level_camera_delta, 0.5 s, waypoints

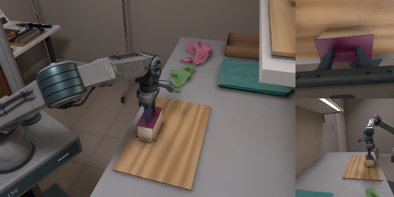R -15 664 809, 1 100 0, -32 1 -95, 49. Camera 761, -2 59 81, 100 4 0

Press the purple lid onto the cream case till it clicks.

R500496500500500500491
